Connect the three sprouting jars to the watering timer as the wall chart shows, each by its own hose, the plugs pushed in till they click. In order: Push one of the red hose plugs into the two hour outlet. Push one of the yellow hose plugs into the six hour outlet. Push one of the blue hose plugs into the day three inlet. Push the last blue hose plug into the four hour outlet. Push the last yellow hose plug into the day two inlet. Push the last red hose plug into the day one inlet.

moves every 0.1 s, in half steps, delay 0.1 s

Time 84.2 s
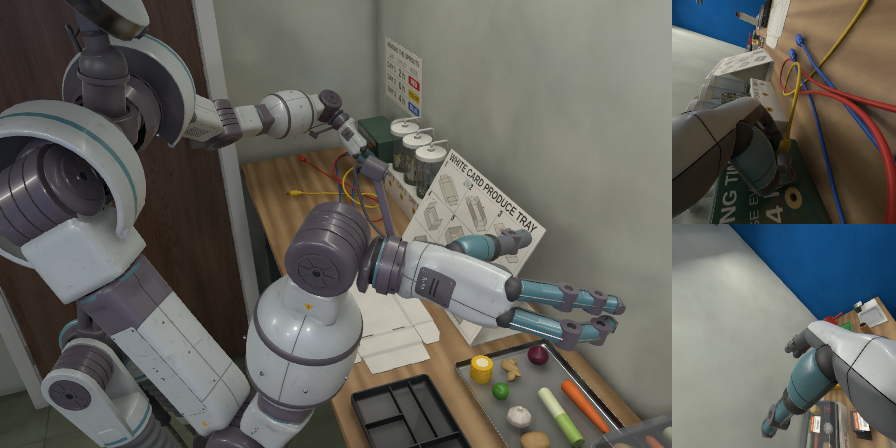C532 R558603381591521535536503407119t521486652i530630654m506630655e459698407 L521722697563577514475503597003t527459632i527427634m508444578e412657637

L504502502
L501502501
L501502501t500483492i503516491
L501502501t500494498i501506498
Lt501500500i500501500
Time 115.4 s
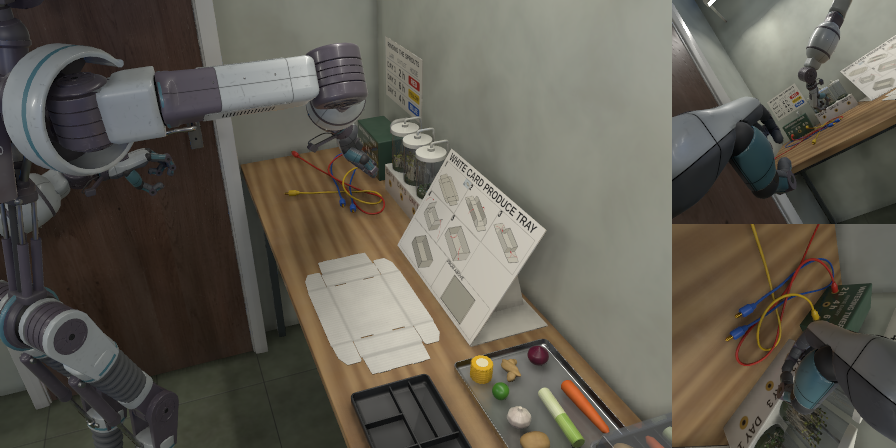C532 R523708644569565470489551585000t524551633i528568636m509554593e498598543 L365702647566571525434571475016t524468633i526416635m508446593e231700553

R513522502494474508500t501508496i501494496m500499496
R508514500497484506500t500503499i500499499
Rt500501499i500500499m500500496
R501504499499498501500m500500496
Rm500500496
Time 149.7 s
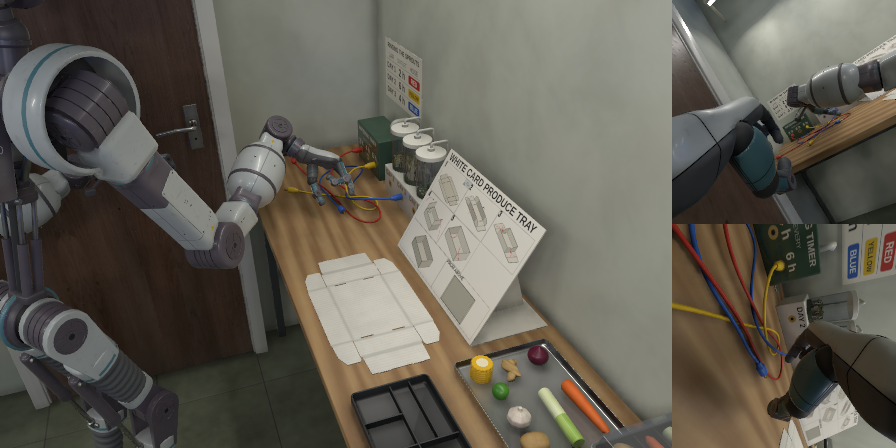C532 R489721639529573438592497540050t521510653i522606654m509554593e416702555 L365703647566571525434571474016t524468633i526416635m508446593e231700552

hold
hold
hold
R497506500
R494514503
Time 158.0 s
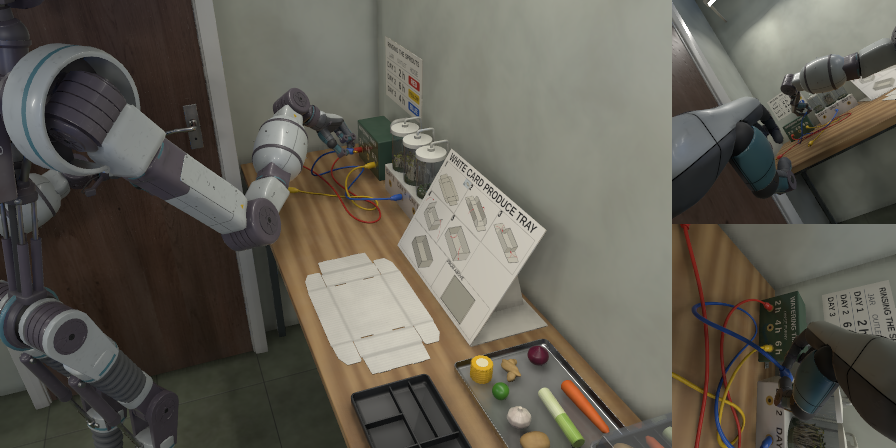C532 R503701678561576480531500595003t524542633i529574636m509556578e442688557 L365703647566571525434571474016t524468633i526416635m508446593e231700552

R518510576504438504500
R511522574504438504500
R508528571504442504500
R506530560504450504500
R504526548504458504500
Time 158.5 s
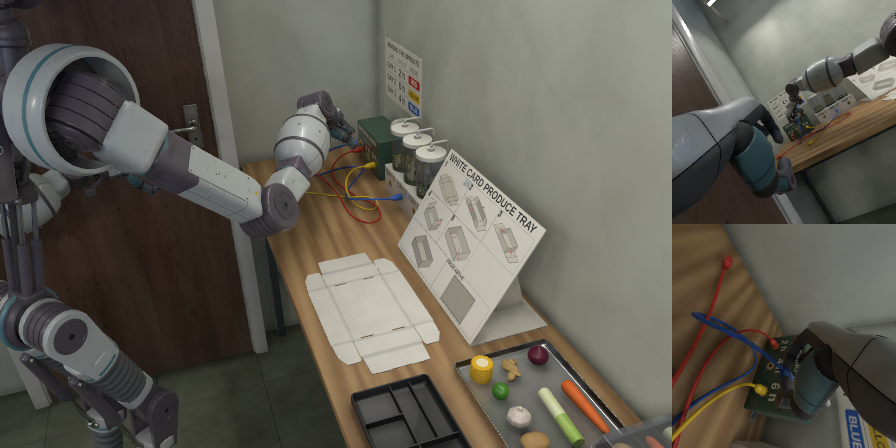C532 R506706698561578512482499598003t523542632i529574636m509556578e453680558 L365703647566571525434571474016t524468633i526416635m508446593e231700552

R501518531503470503500
R501512518503482503500
R500508508
Rt506519490i501482489
R500502500t505515493i500485492m500501498
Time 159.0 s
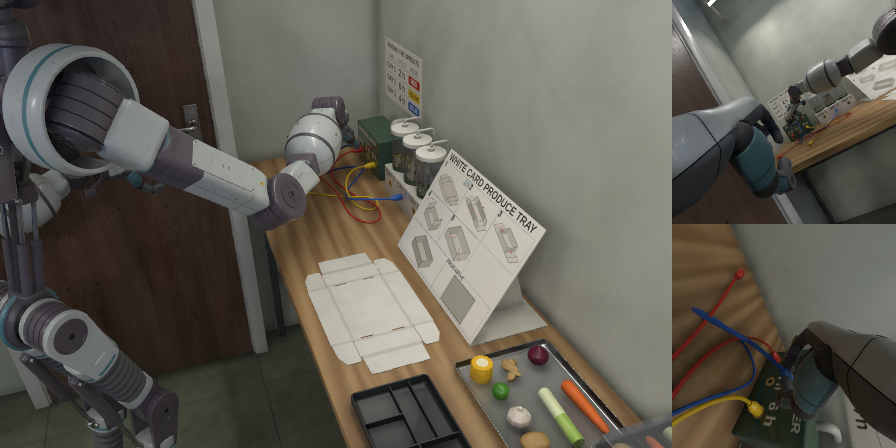C532 R506709703557579522468497595003t523542632i529574636m509556578e456676559 L365703647566571525434571474016t524468633i526416635m508446593e231700552

Rt505511495i499489494
Rt505510496i500491495m500501499
Rm500500501
hold
R500502500
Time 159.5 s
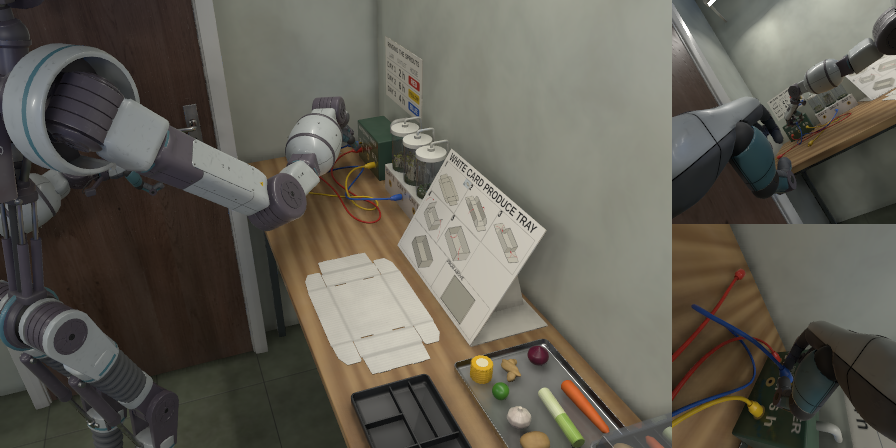C532 R506708703557579522468497595004t526541633i527574635m509556577e456676559 L365703647566571525434571474016t524468633i526416635m508446593e231700552

R501510504500498500500
R502524509
R504544516499496501500
R505562523499496501500
R510564526499496501500
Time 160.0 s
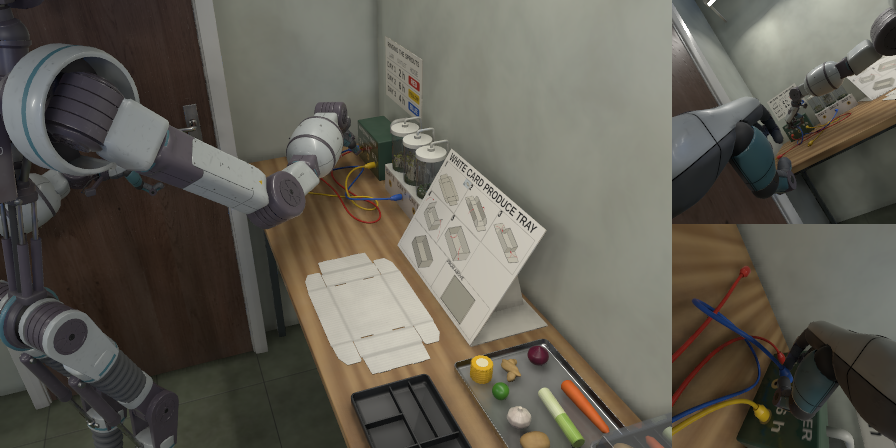C532 R507717706556580523466497594004t526541633i527574635m509556578e455676562 L365703647566571525434571474016t524468633i526416635m508446593e231700552

R513556523500496500500t501513493i501489495m500499501
R513534515501496501500t502516492i502487494
R510518508t502518490i502485492
R508502503t503520489i504483491
Rt503517491i503486493m500501499
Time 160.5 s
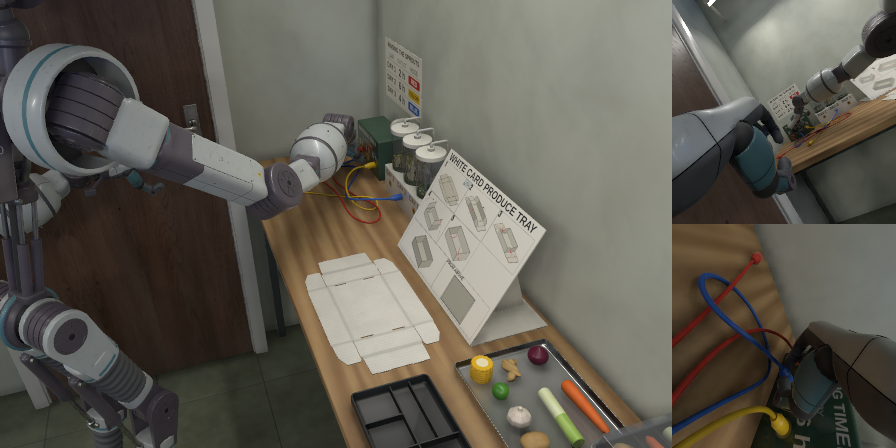C532 R510725710555580525463497593004t526541633i528574635m509555579e454673568 L365703647566571525434571474016t524468633i526416635m508446593e231700552

Rt502513494i501489495m500501498
Rt502510496i497491495m500501499
hold
Ri501491496m500500501
hold
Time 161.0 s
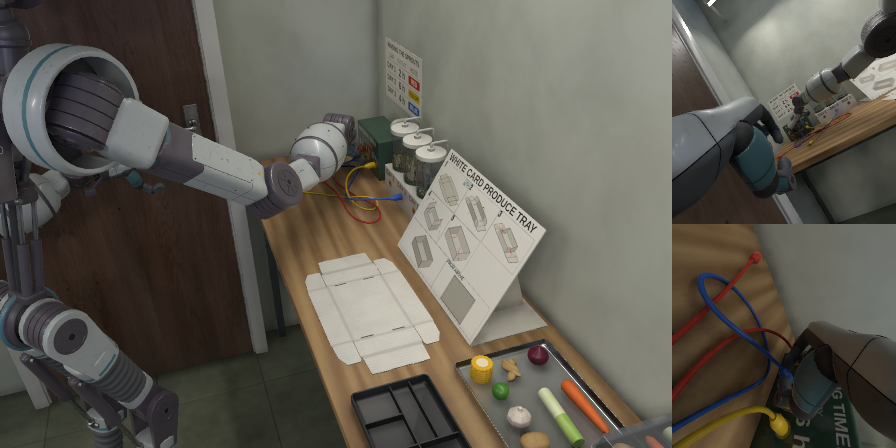C532 R510725709555580524463497593004t525541633i527574635m509557577e454673568 L365703647566571525434571474016t524468633i526416635m508446593e231700552

R501502499500502500500
R503502500500504500500
R507500502500506500500
R511498503
R513500505
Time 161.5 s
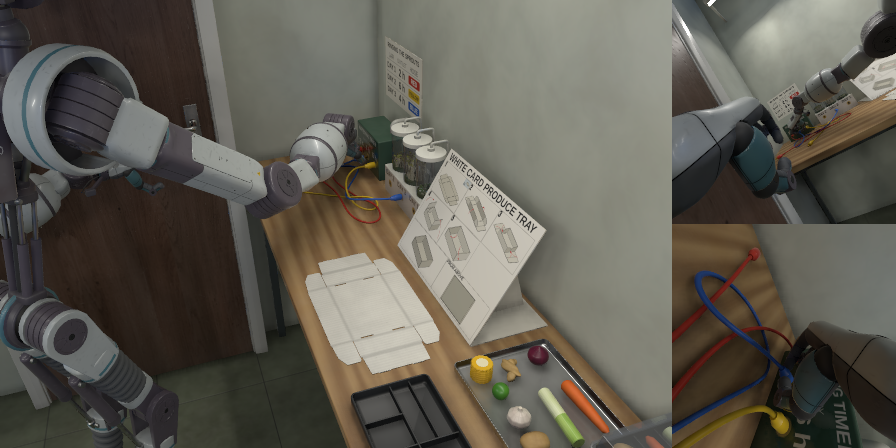C532 R511725710556580523466497594004t525541633i527574635m509556578e454673568 L365703647566571525434571474016t524468633i526416635m508446593e231700552

R511500506
R508500503t502512494i502490495
Rt502515492i502487493
R506500500t502517491i503485492
Rt502519490i503483491
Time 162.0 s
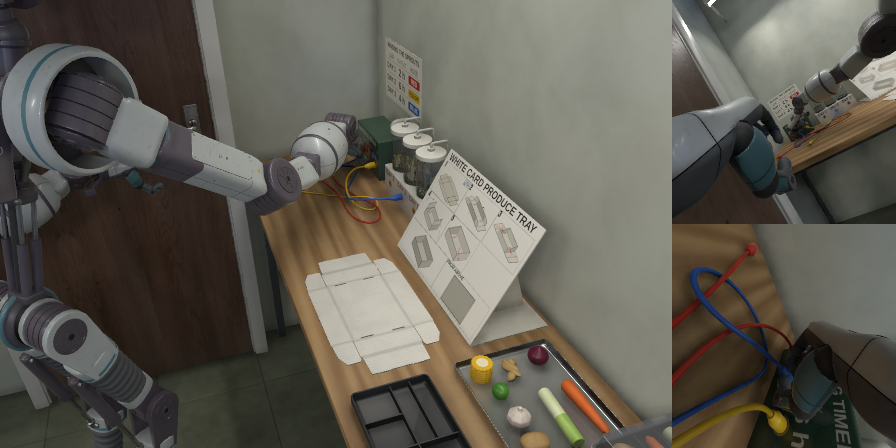C532 R512725710556580523466497594004t526541633i527574635m509556578e454672570 L365703647566571525434571474016t524468633i526416635m508446593e231700552

Rt502522487i504480488
R508500500t502523487i504479488
R513500502
R517500504i503479487
R524500505
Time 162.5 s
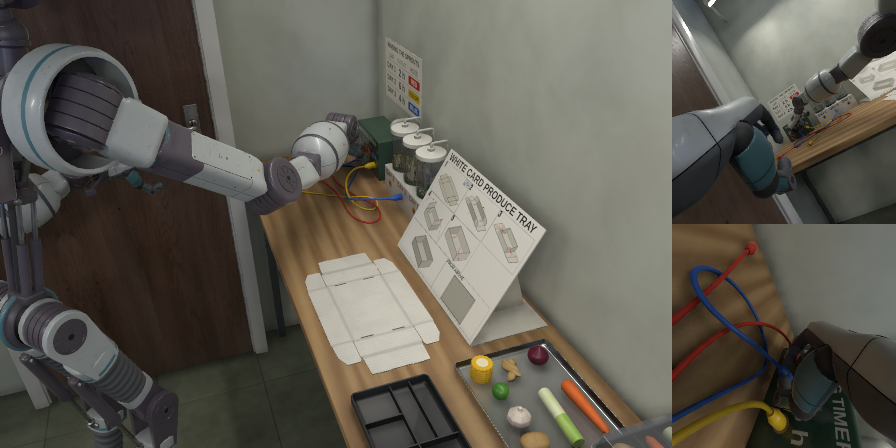C532 R513725710556580523466497594003t526542632i529575635m509556578e454671570 L365703647566571525434571475016t524468633i526416635m508446593e231700552

R525500504
R528500501
Rt500522489
R518500499500502500500
hold
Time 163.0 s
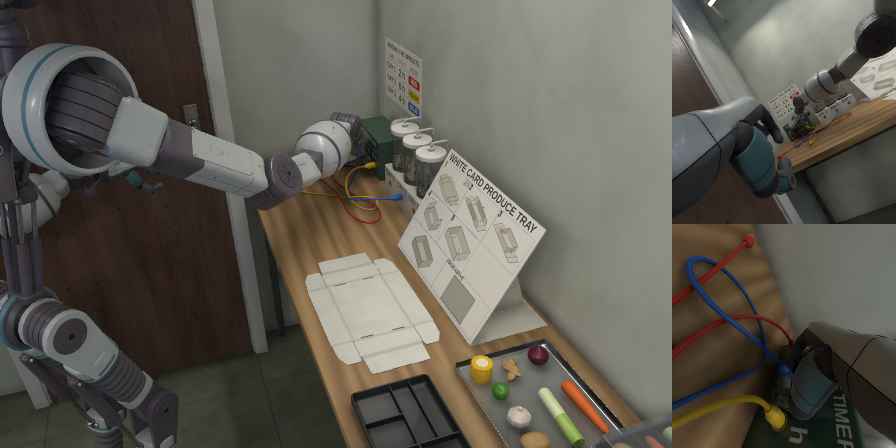C532 R516726711556580523466497594003t528543632i527575635m509556578e454669572 L365703648566571525434571474016t524468633i526416635m508446593e231700552

hold
R507496499
R504496499t499515493i503483491
R504496499t500505498i501494497
Rt500499500i499500500
Ri499500500
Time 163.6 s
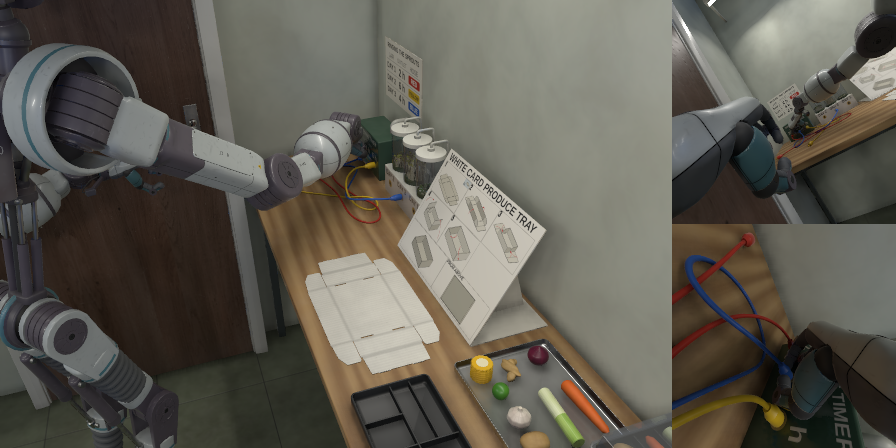C532 R516725711556580522467497594003t528542632i528576636m509556578e454669572 L365703647566571525434571475016t524468633i526416635m508446593e231700553

Rt500499500i499500500
Rt500499500i500500499
Rt500497500i500502500
Rt498491502i499506499m500498504
Rt497489502i499507499m500500507
Rt495488502i499504499m500499509
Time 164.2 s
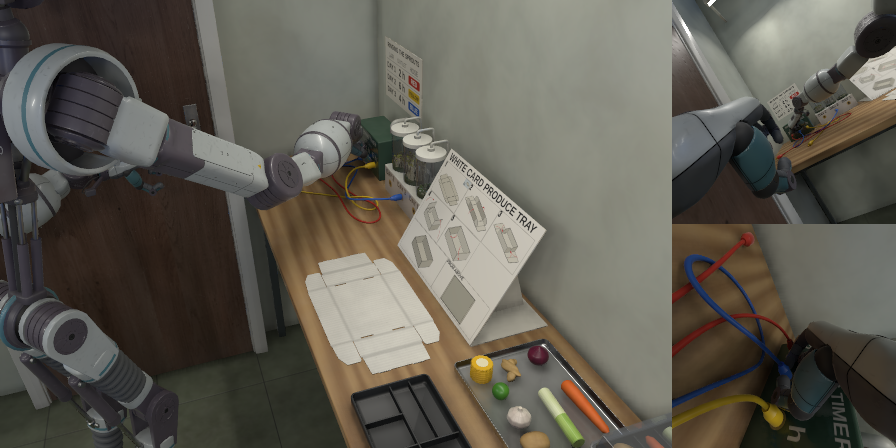C532 R516725711556580522467497594008t528540632i526581635m509555580e454669572 L365703647566571525434571474016t524468633i526416635m508446593e231700552

R503500494t494489501m500497511
R500500492502498496500t495490501i500499500m500500512
R499500490503498492500t496490501m500500506
R495504488503500489500t498491502m500501501
R493506490503500489500
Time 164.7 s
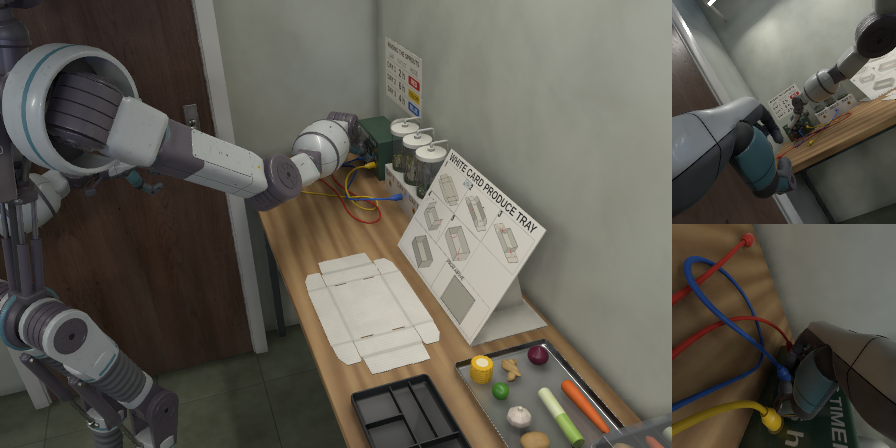C532 R515724712559577523467497594015t521534632i526583635m509554595e453671570 L365703647566571525434571474016t524468633i526416635m508446593e231700552

Rt502492502
hold
Rt505494501
Rt506494501
Rt507495501
R502508493
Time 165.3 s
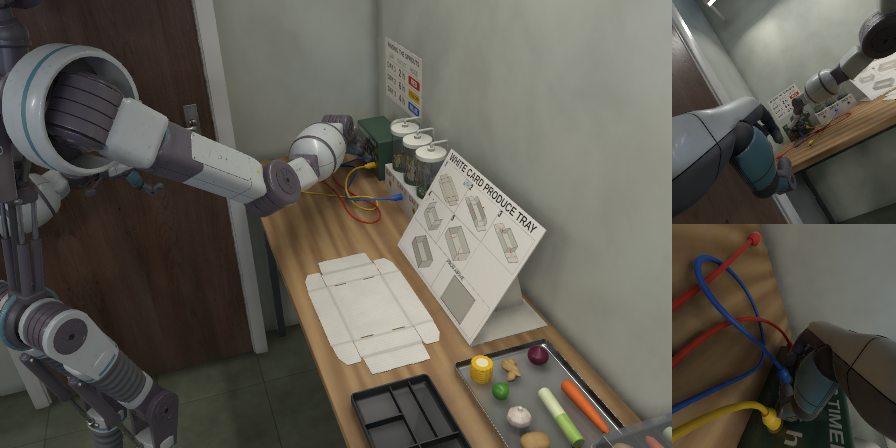C532 R514724711562575524466498594017t520531633i526583635m509554593e453672569 L365703647566571525434571474016t524468633i526416635m508446593e231700552

Rt507496500
Rt508496500
R502512493
R502518493t508495501
R502522493t504497502i500497501
Rt502500502i500496501
Rt502501501i500495500
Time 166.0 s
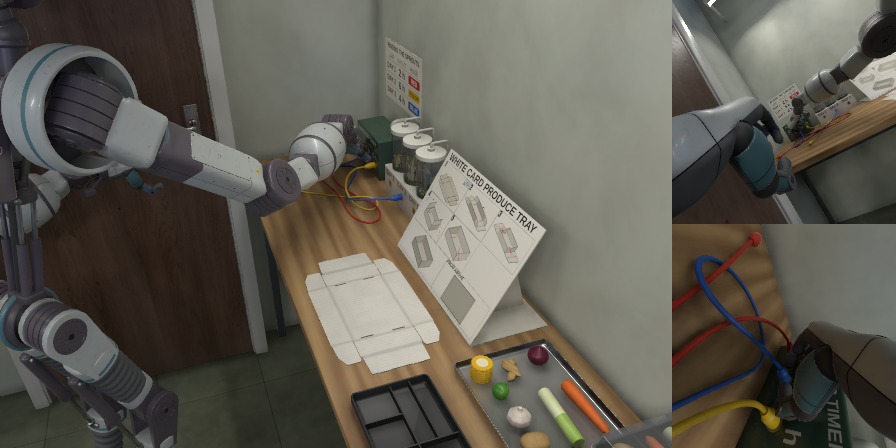C532 R514724711562575523466499594016t521532632i526582635m509554593e453672569 L365703647566571525434571474016t524468633i526416635m508446593e231700552

Rt504503501i501495500
Rt505504501i501495500
Rt505504501i500499500
Rt504503500i500501499
Rt502502500
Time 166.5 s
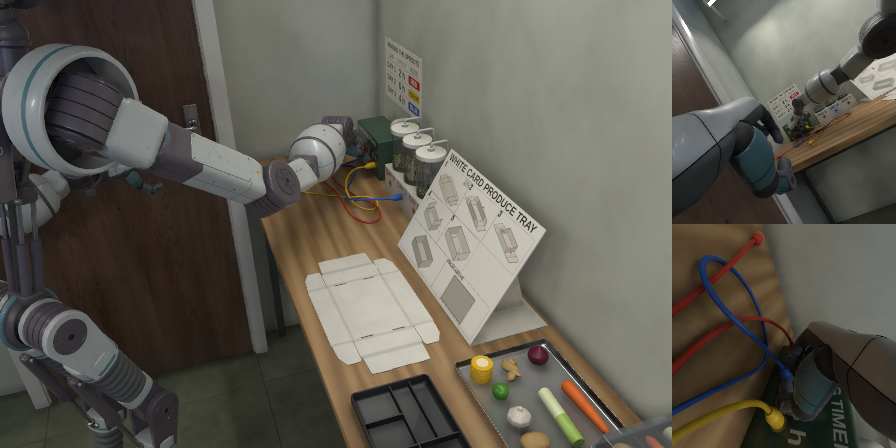C532 R514725710562575523467499594006t522539633i526577636m509554593e453673569 L365703647566571525434571474016t524468633i526416635m508446593e231700552

Rt502502500i500501500
Rt501498500
Rt502505497i501491496m500500498
Rt503514493i503483491m500499496
Rt503520489i504478487
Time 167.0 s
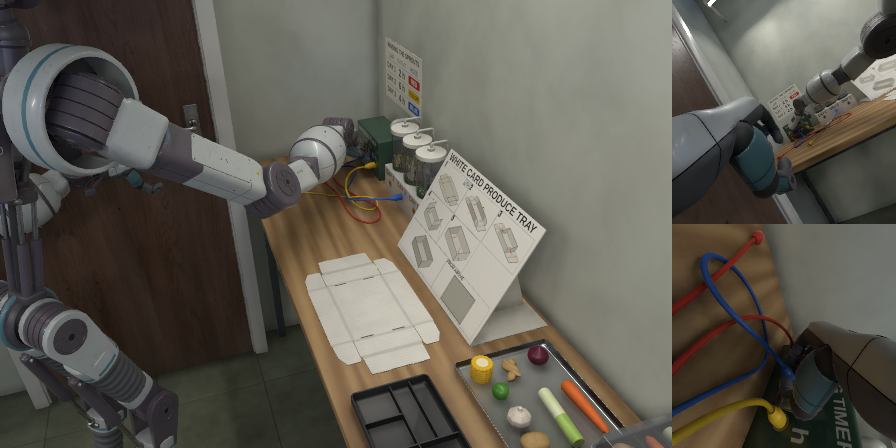C532 R514726710562575524467498594003t524542632i526577634m509554592e453673568 L365703647566571525434571474016t524468633i526416635m508446593e231700552

Rt503519490i504479488m500500496
Rt503520490i503478488m500500496
Rm500500496
Rt503520490m500500496
Rm500500496
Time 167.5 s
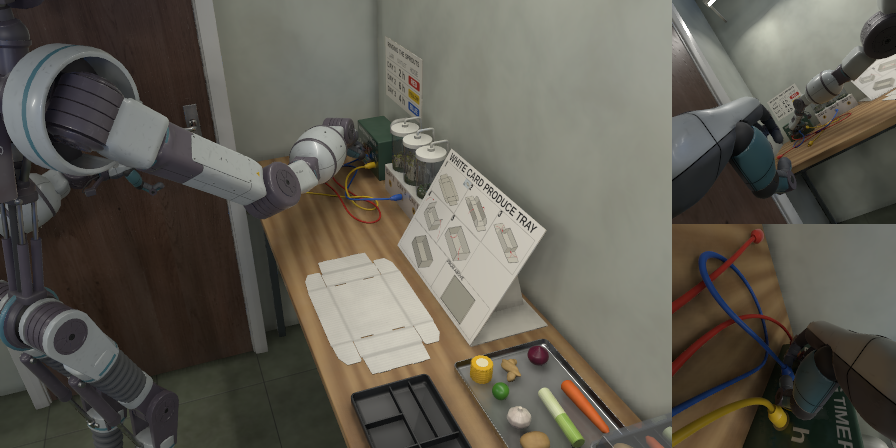C532 R515726710562575524467497594001t524543631i529576635m509553586e453673568 L365703647566571525434571474016t524468633i526416635m508446593e231700552

hold
Rm500500496
hold
hold
R499504501m500502498
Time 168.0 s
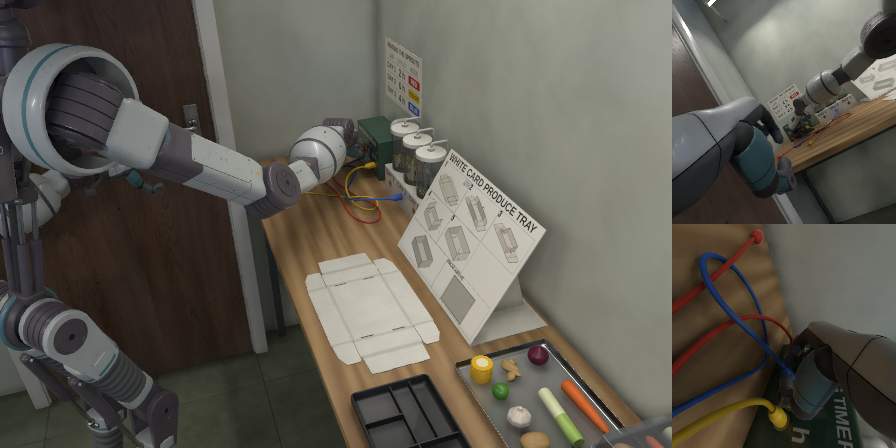C532 R515726710562575524467497594001t524543632i529576635m509554580e453673568 L365703647566571525434571474016t524468633i526416635m508446593e231700552

R503504503
R510504502501498499500
R515504502
R520504501
R520504501
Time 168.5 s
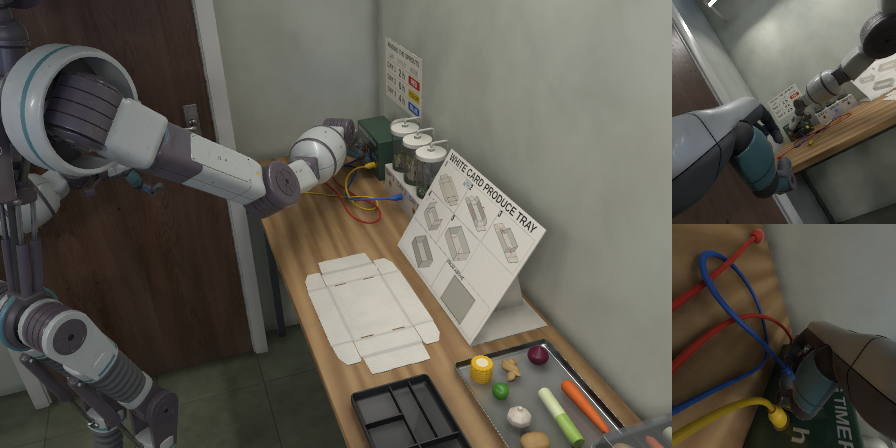C532 R515726710562574525467497594002t525543631i529576634m509556579e453673569 L364702647566571525434571474016t524468633i526416635m508446593e231700552

R520506501
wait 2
R514504501
R510504499
R506504497
R502504496
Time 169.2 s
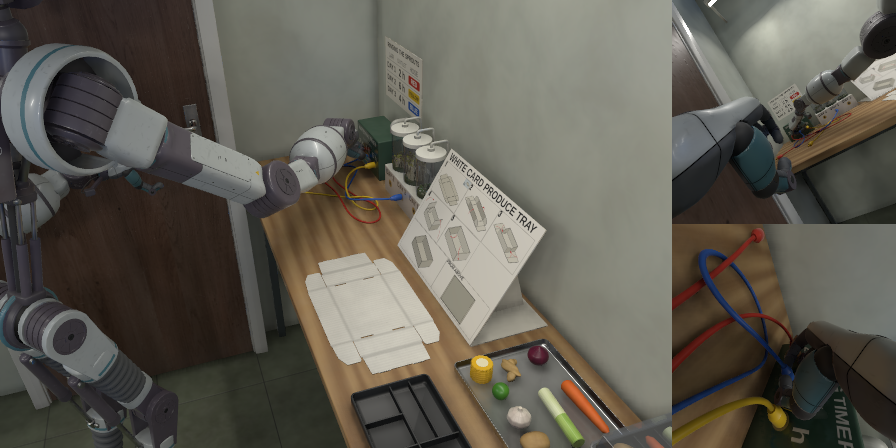C532 R515726710562574525467497594002t525543631i529576634m509556579e453673568 L365702647566571525434571474016t524468633i526416635m508446593e231700553

hold
hold
hold
R502502496
R499502496
hold
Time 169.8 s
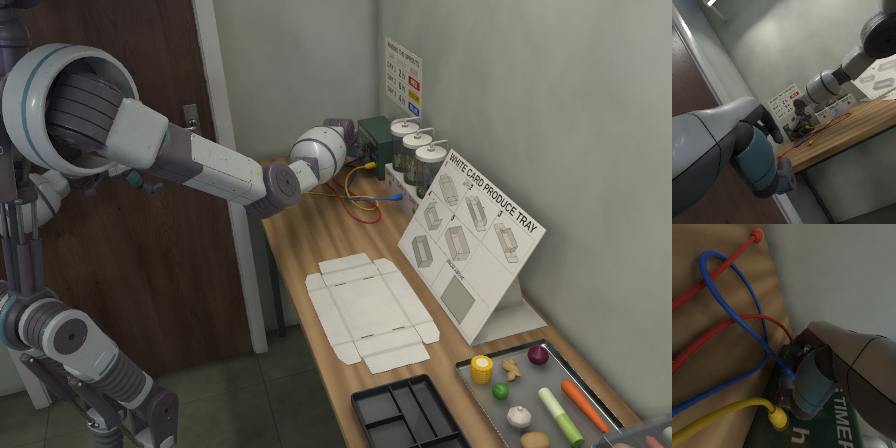C532 R515726710562574524467497594002t524543632i529576635m509556579e453674568 L365703647566571525434571474016t524468633i526416635m508446593e231700552

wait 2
R503504494501500499500t502511495i501488494
R505504493t501500500i500499500
Rt500499500i500501500
hold
Rt500498500
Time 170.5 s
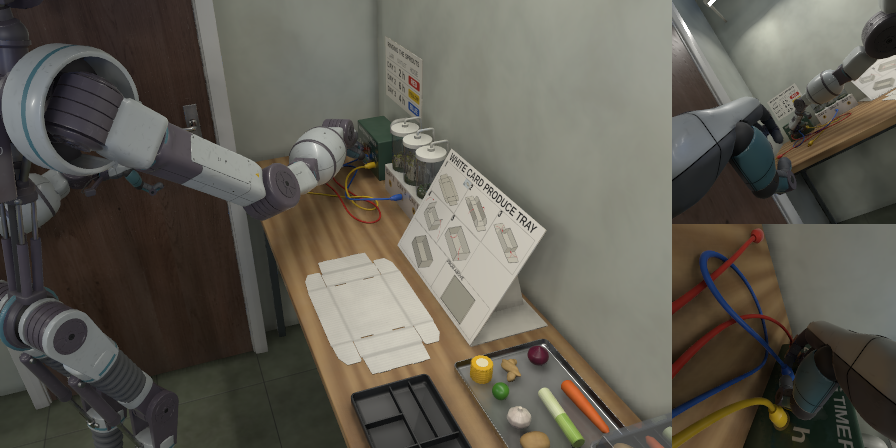C532 R515726710563574525467496594003t524544631i529578635m509556579e453674568 L365703647566571525434571474016t524468633i526416635m508446593e231700552

Rt500497500i500499499
R504504496501500501500t500492501i500503500m500500501
Rt500488502i498505500m500499506
R504504496t500486503i498505500m500498509
Ri498501500m500498509
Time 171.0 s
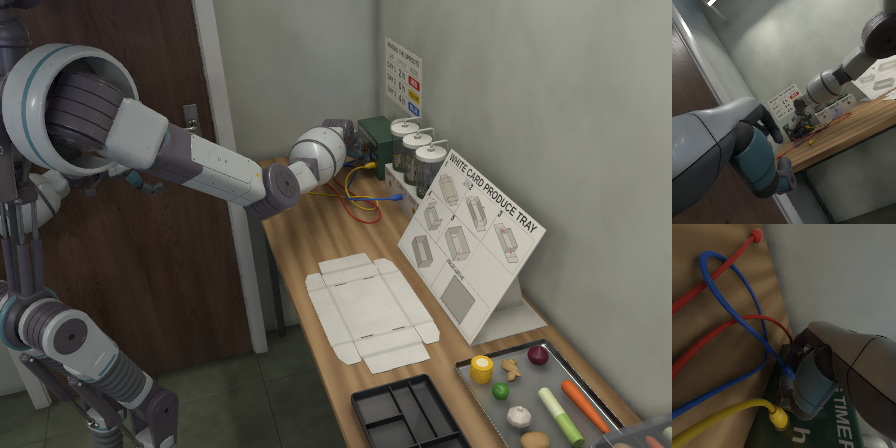C532 R514726711562574525467496594007t524541631i528582635m509555582e452674568 L365703648566571525434571474016t524468633i526416635m508446593e231700552

R505500490t501485503i499501500m500500507
R502494487t501484503i499500500m500501505
R498480486t501484503
R492466483t501483502m500500502
R484454471
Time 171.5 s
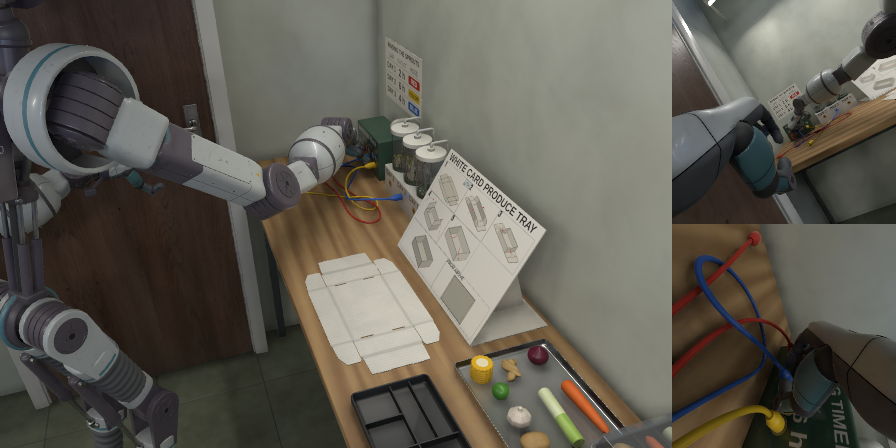C532 R513723710562574524467496594016t524532633i526584635m509554592e453675566 L365703648566571525434571474016t524468633i526416635m508446593e231700553

R476448465t501496500m500500501
R468444453t500507499
R462450440t500510499
R461458422
R462462408
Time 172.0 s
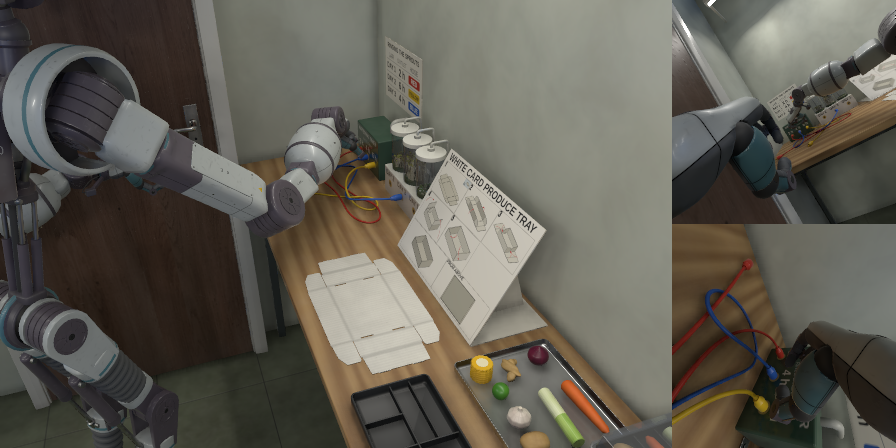C532 R506711698562574525467496594019t525530633i526584635m509554593e456682550 L365703647566571525434571474016t524468633i526416635m508446593e231700553

R461464401500500500500t499502501
R459466399
R461464401e504522407
R461464401
R459468402
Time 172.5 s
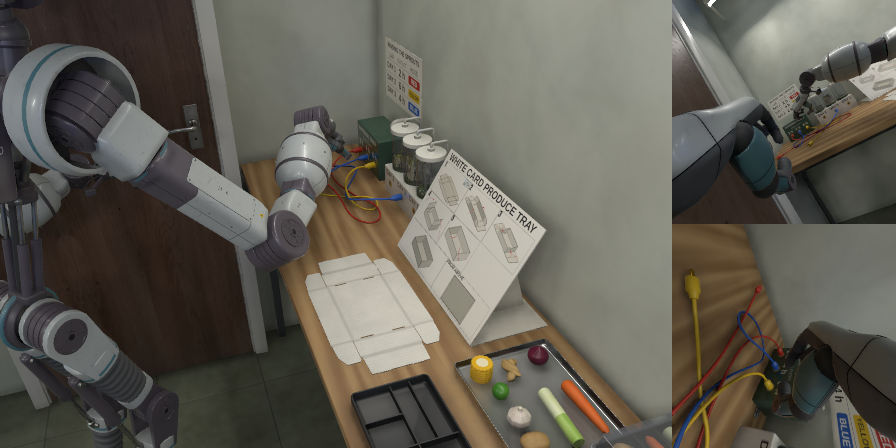C532 R496701673562574526467495594016t524533634i526584635m509554593e458688525 L365703647566571525434571475016t524468633i526416635m508446593e231700553

R461466401
R462466399
R461466401
R460466403e500496414
R462466405e497494416
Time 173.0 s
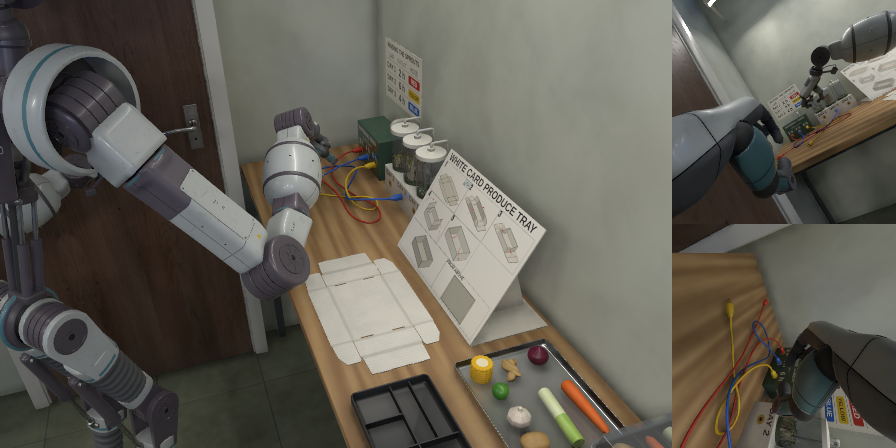C532 R486692648562574526467495594016t524533634i526584635m509554593e460688502 L365703647566571525434571475016t524468633i526416635m508446593e231700553

R466470415
R471476429
R481484452
R489490470
R495496486
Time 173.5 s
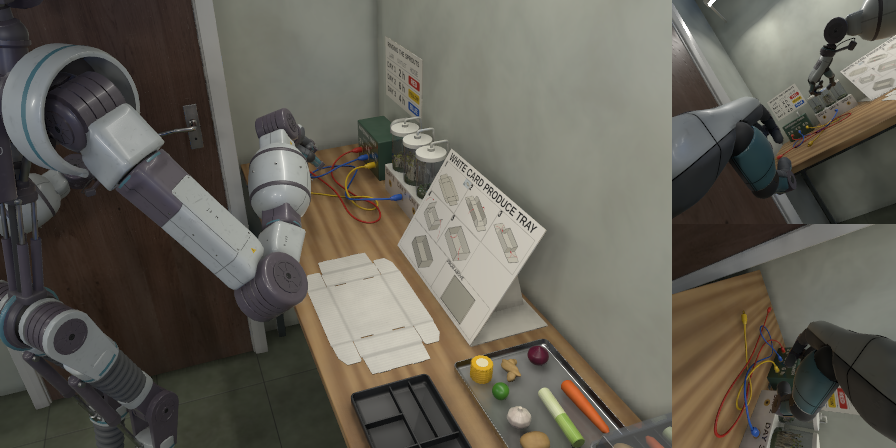C532 R479686630562574526467495594016t524533634i526584635m509554593e460685488 L365703647566571525434571475016t524468633i526416635m508446593e231700553

hold
hold
hold
B500498498
B499494494
B497489489
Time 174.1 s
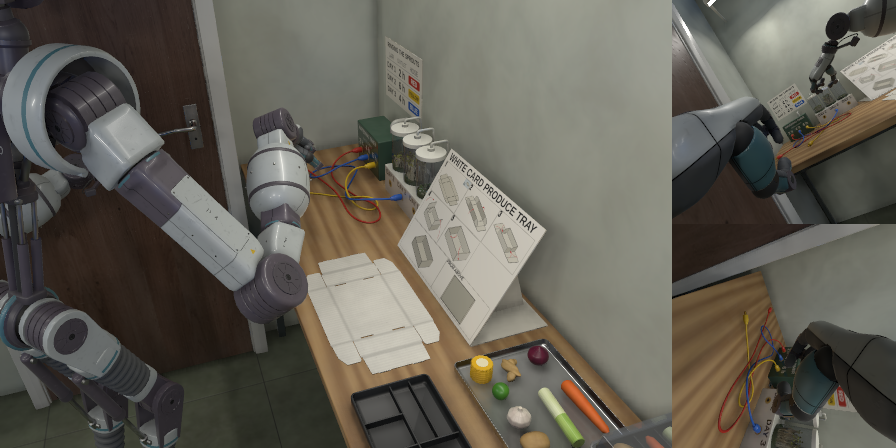C532 R479686629563574525468496595016t524533634i526584635m509554593e460685486 L366703647566571525434571475016t524468633i526416635m508446593e232700553

B495484484
B494479479
B493475474
B492472470
B491469467
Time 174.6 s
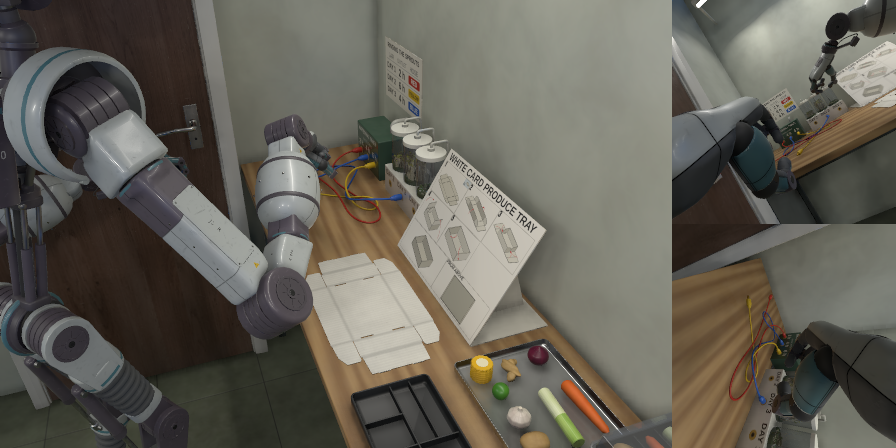C532 R493686611564574520474496597016t524533634i526584635m509554593e464685468 L381703637568571520432571479016t524468633i526416635m508446593e242700552

B490465464
B489463462
B488462460
B488461459
B488460459
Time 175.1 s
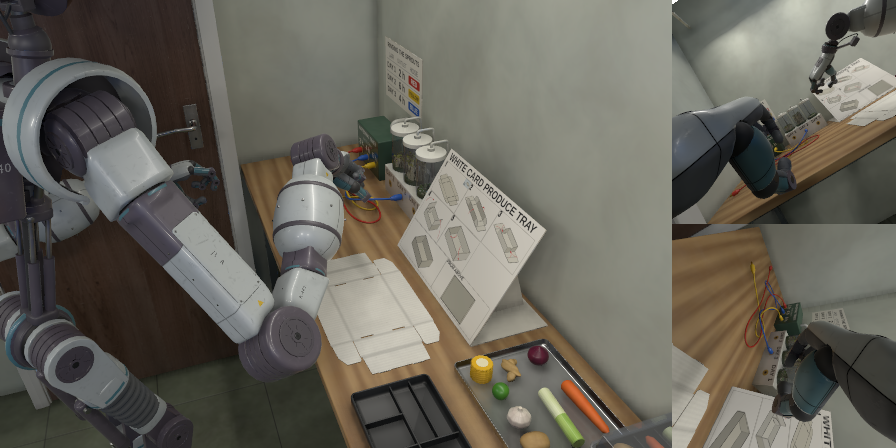C532 R516686575566574512487496599016t524533634i526584635m509554593e468685436 L408703616570571511430571489016t524468633i526416635m508446593e259700550

B488461459
B489462460
B489464462
B490466465
B491469468
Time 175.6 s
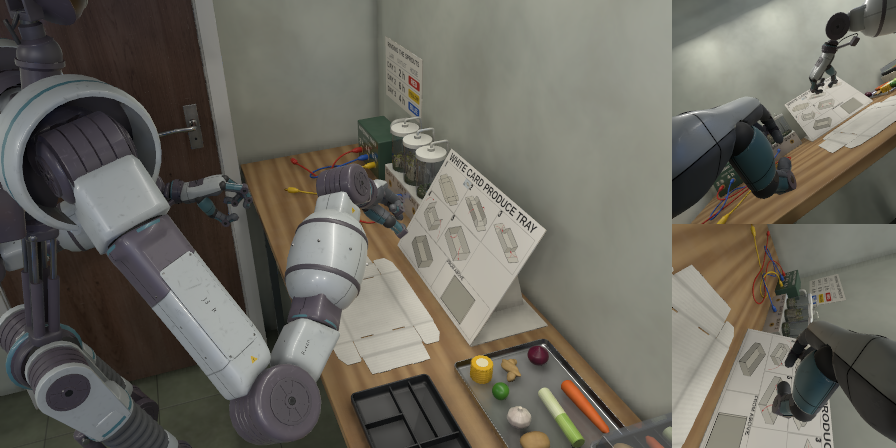C532 R534686533567574503501495600016t524533634i526584635m509554593e467685404 L434703589571571501429571498016t524468633i526416635m508446593e276700545

B492472471
B493476475
B494481479
B496485484
B497490490
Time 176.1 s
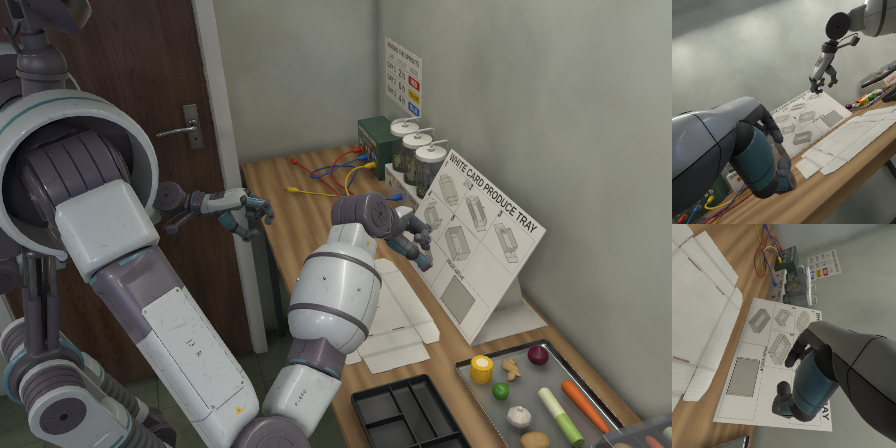C532 R543686505567574497510495599016t524533634i526584635m509554593e465685384 L448703570570571495429571505016t524468633i526416635m508446593e286700541

B499495495
hold
hold
hold
hold
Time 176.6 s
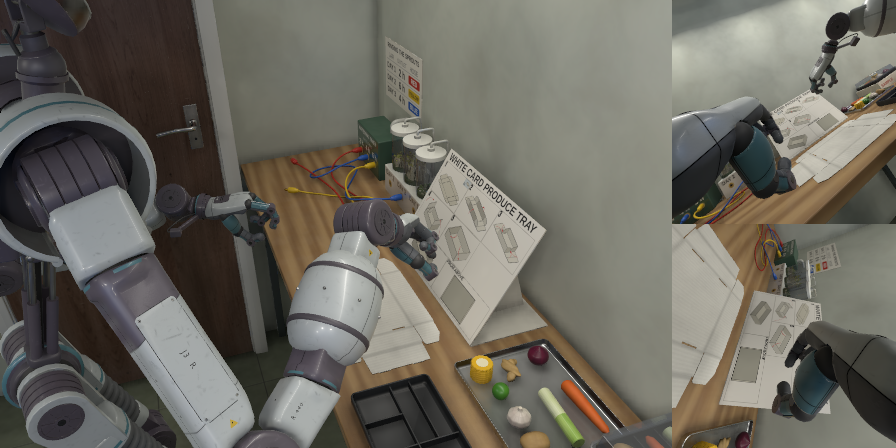C532 R544686502567574495512496599016t524533634i526584635m509554593e464685382 L450703568570571494429571506016t524468633i526416635m508446593e287700541

hold
L501498507500496503500
L502498520501492507500
L503496538502484511500
L503496557505476517500
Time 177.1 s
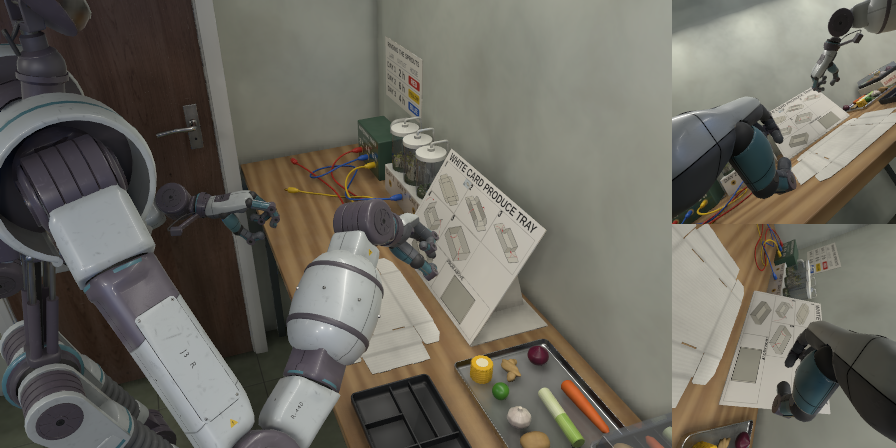C532 R544686501567574495512496599016t524533634i526584635m509554593e464685382 L450702570568573497427568504016t524468633i526416635m508446593e290702537

L506496578506466524500
L507496594506460530500e596542450
L508496604506456533500e591532496
L508498609507454534500e586524529
L508502612510452534500e587520551
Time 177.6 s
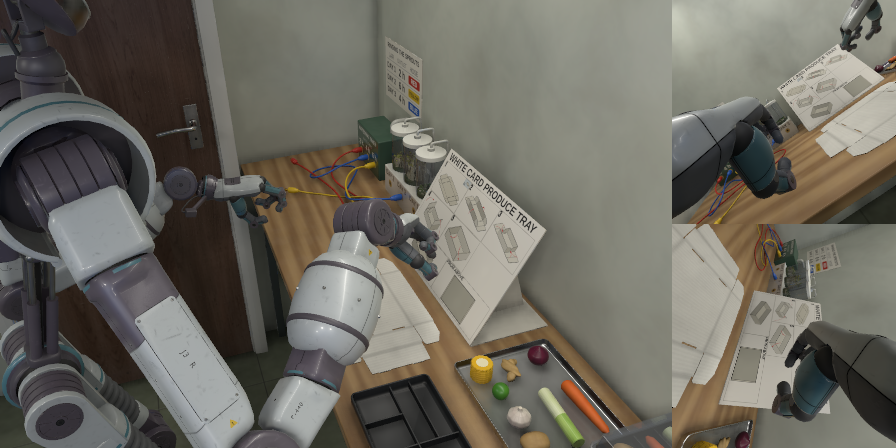C532 R544686501567574495512495599016t524533634i526584635m509554593e464685382 L450702593548586518416551481016t524468633i526416635m508446593e311711533

L509504611510452534500e588514566
L511506609508452533500e592508571
L512504611508454533500e608506559
L512512611508454536500e614500550
L512516611508454536500e605490567
